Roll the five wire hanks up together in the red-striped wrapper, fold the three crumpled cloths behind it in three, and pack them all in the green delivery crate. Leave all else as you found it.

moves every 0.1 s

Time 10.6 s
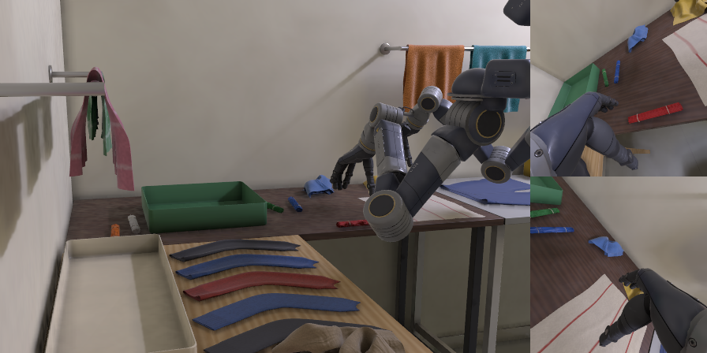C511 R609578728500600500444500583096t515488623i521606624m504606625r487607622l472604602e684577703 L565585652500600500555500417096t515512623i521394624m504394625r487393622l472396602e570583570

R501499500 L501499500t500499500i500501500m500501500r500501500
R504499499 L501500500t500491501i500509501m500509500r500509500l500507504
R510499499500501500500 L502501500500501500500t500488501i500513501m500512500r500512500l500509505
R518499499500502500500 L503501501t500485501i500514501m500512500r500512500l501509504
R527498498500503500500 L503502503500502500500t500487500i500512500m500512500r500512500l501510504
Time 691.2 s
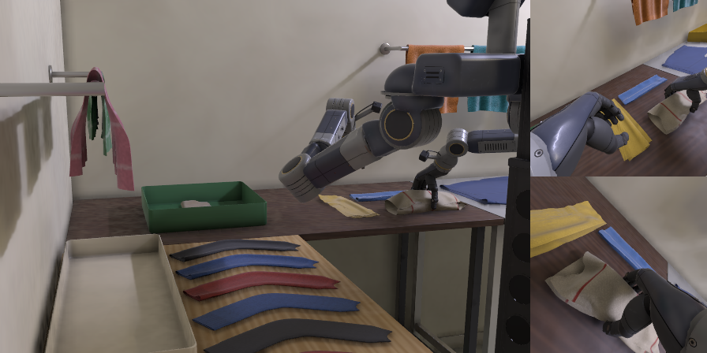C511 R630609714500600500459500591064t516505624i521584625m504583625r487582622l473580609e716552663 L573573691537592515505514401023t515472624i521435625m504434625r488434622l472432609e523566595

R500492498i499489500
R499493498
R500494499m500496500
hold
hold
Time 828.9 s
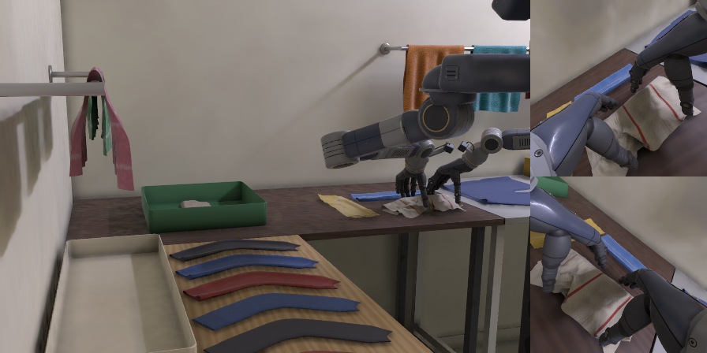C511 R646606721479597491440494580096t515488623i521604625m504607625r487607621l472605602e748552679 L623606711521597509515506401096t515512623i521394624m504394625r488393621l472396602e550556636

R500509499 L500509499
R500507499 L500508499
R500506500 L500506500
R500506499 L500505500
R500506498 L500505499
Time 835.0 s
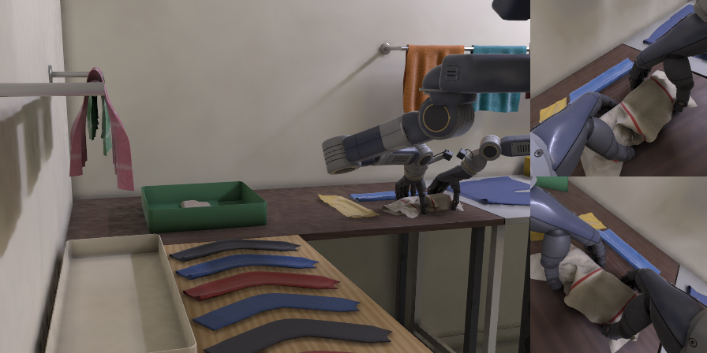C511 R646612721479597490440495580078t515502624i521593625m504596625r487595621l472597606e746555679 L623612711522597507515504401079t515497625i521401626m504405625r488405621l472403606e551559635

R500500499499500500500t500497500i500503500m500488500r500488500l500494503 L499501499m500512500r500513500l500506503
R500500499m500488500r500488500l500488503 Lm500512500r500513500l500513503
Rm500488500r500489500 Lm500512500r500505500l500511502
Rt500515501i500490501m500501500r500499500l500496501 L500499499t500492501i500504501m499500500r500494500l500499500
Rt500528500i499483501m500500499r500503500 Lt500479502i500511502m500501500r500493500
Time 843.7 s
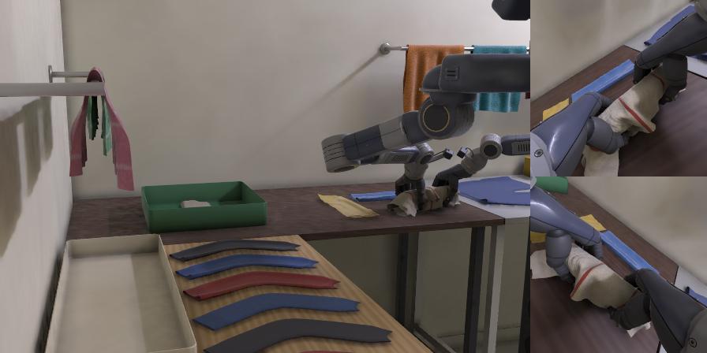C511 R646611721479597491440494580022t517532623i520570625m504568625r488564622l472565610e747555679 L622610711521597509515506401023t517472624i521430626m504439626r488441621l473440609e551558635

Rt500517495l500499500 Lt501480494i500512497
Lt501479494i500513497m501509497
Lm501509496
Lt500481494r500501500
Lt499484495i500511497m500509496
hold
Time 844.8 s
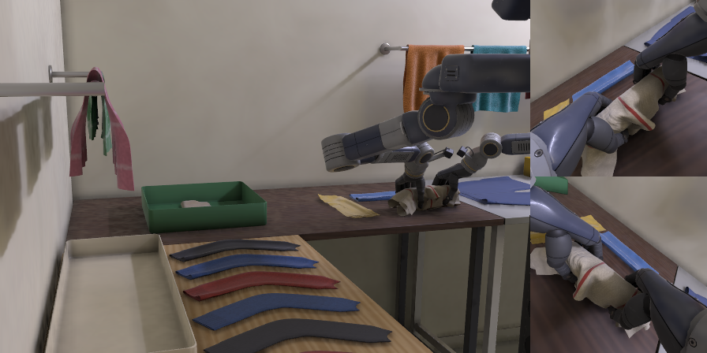C511 R646610721479597491440494580021t517532623i520570625m504566624r488563622l472565610e747555679 L622610711520597509515506401018t518469623i520431625m504439626r488442621l473440609e551557635

R501497499 L500498499t500483495
R500497499r500499500 L500497499m501508497
R500497499e499495503 Lt499484495
R500497499 L500497499t499485495i500511498
R500497499
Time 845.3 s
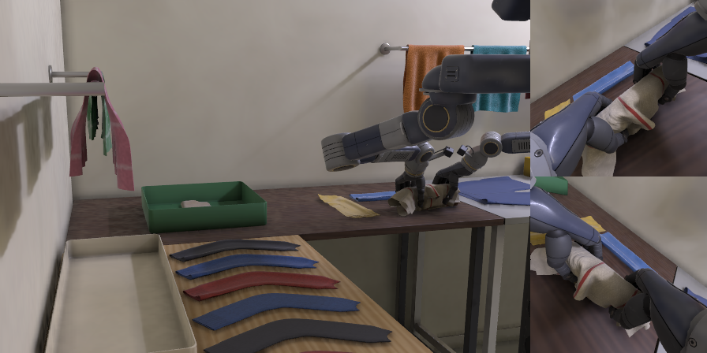C511 R646609721479597491440494580019t517533623i520570625m504564624r488562622l472565610e747553679 L622609711520597509515506401017t518468623i520430625m504441626r488442621l473440609e551557636

L500498499t499486496
Ri500486497
hold
Lt499488497i501510498m500505498
R500498498 L500498499t499489497
R500497498 L500497499
R500496499 L500495499t499490497i500509498m500504498
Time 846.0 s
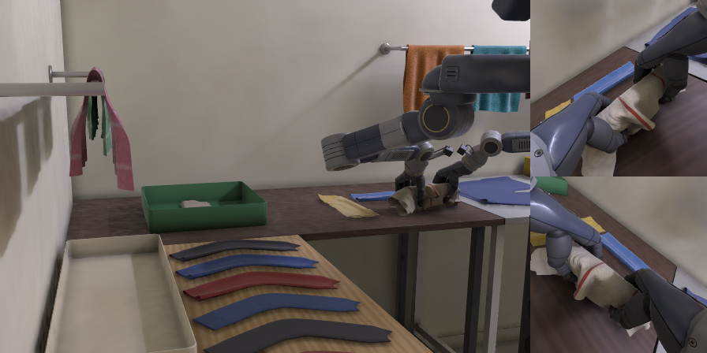C511 R646608721479597491440494580019t517533623i520570625m504563623r488562622l472565610e747553679 L622608711520597509516506401017t518468623i521430625m504443625r488442621l473440609e550557636

R500495499 L500495499
R500495499 L501495499
R500496499 L501495499t499489497i500510498
R500496499 L500496499t499487497m500504499
R500496499 L500496498i500511498
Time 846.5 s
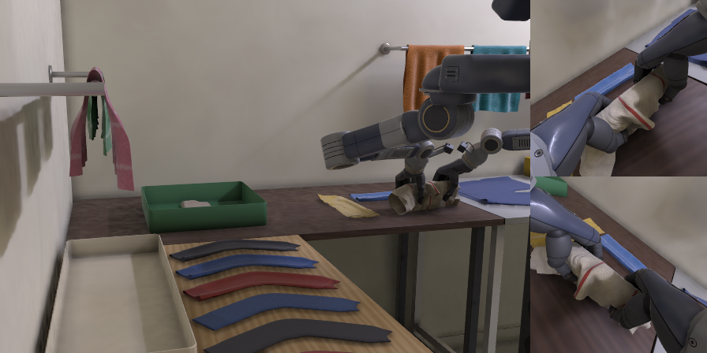C511 R646606721479597491440494580019t517533623i520570625m504563623r488562622l472565610e747552679 L622606711521597509516506401015t517467623i521430625m504444625r488442621l473440609e550556636

R500495499 L500495498
R500495498 L500495499t499488497r500501500l499501500
Lt499491498i500509499m500502499
R500498499 L500498499t499493498
Lt499494499i500507499l500501500
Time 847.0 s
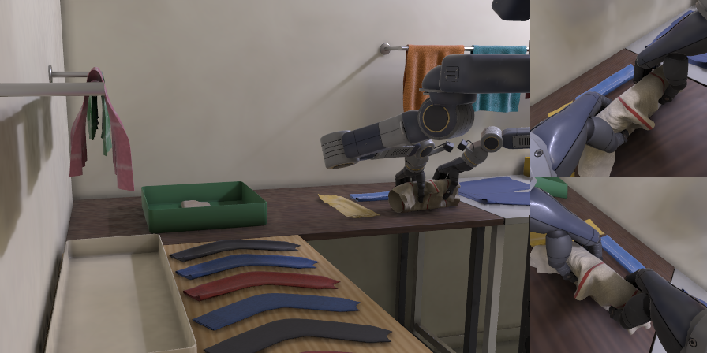C511 R646605721479597491440494580019t517533623i520570625m504563623r488562622l472565610e748551680 L622605711521597509516506401016t517468624i521430626m504445625r488443621l472441609e550555636

Lt498496499i500506499m500501500r500501500
Lt498498500i500505499
Lt498498500m501500500
Lt498499500i500504499
hold
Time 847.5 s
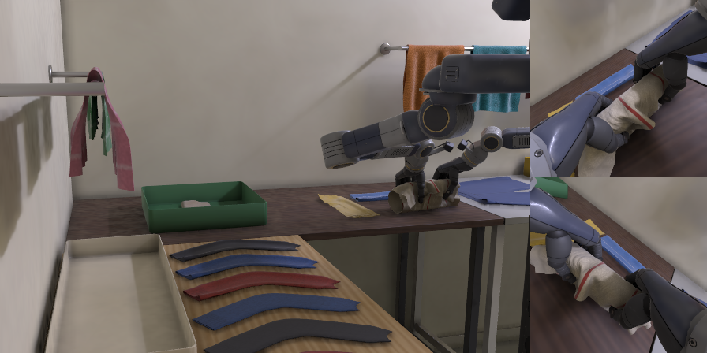C511 R646605721479597491440494580018t517533623i520570625m504563623r488562622l472565610e747551680 L622605711521597509515506401018t517471624i521431626m504444625r488444621l472442609e550555636

hold
R500497499 L500497499t499498500i500503500
R500495499 L500494499
R500493498 L500492499
R500492498 L500492499l500501500
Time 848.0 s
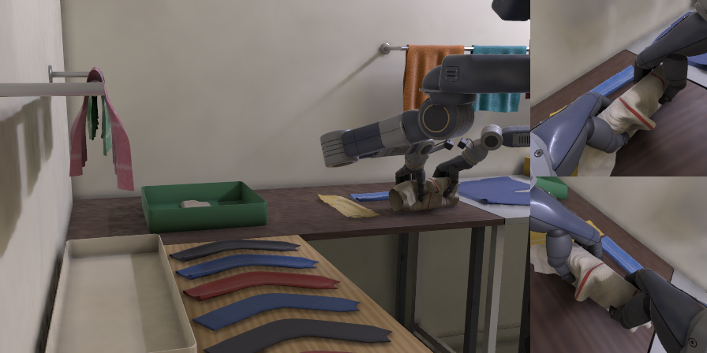C511 R646603721479597491440494580018t517533623i520570625m504563623r488562622l472565610e748551680 L622603711521597509515506401020t516473625i521431626m505444625r488444621l472442609e550554636

R500492499 L500492499e499493502
R500492499 L500492499m499500500r500501500
R500493499 L500492499
R500492499 L500492499
R500492499 L500492499
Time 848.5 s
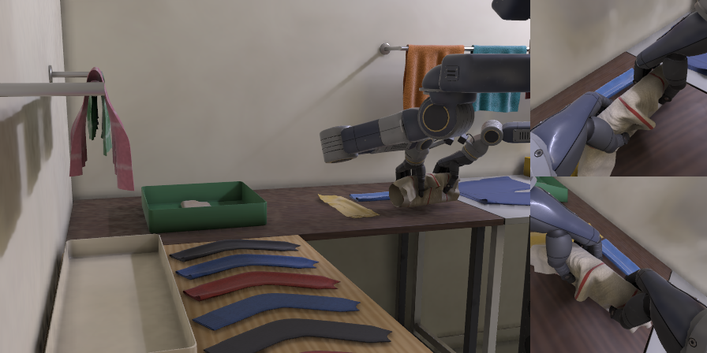C511 R646599721479597491440494580018t517533623i520570625m504563623r488562622l472565610e748549680 L622599711520597509515506401020t516473625i521431626m504444625r488445621l472442609e549552637

R501492498 L500492499
R501494499 L500494499
R500497499
hold
hold
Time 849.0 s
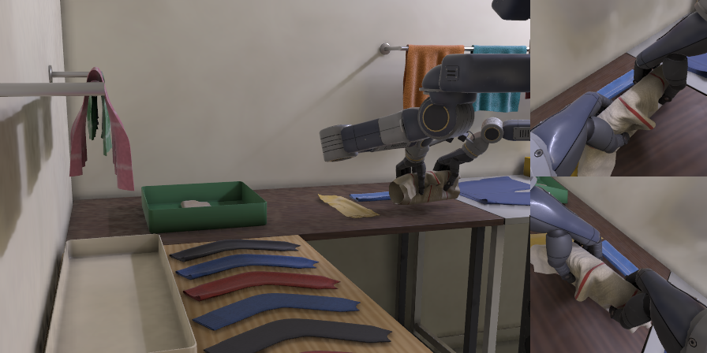C511 R646598721479597491440494580018t517533623i520570625m504563623r488562622l472565610e748548680 L622598711520597509515506401020t516473625i521431626m504444625r488445621l472442609e549551637

hold
hold
hold
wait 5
R500497499 L500498498
R500493499 L500494498
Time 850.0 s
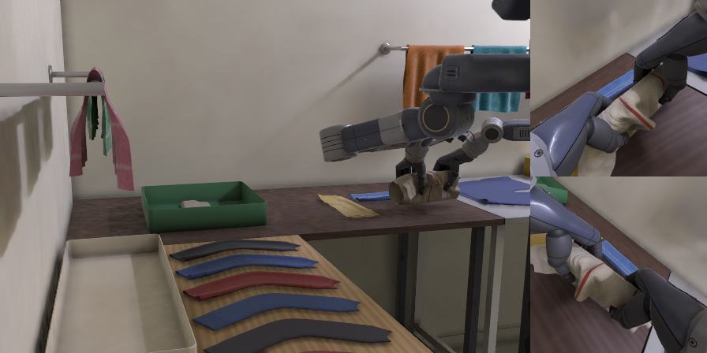C511 R646598721479597491440494580018t517533623i520570625m504563623r488562622l472565610e748548680 L622598711521597509515506401020t516473625i521431626m504444625r488445621l472442609e549551637

R500489499 L500489499
R501488498e499490503 L500487499
R501487498 L500487499
R500485499 L500485499e499490503
R500482499 L500482499e499489503
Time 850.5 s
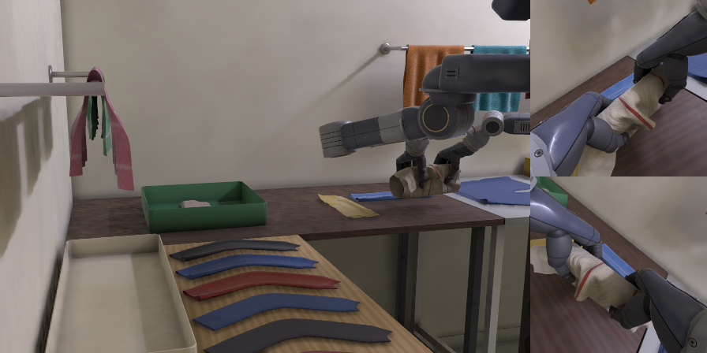C511 R646592721479597491440494580018t517534623i520570625m504563623r488562622l472565610e748543681 L622592711521597509515506401020t516473625i521431626m504444625r488445621l472442609e549548638

R500481499 L500481499e499489503
R500482499 L500482499e500490503
R500482499 L500482499e499490502
R500482498 L500482499e499490502
R500485499 L500485499
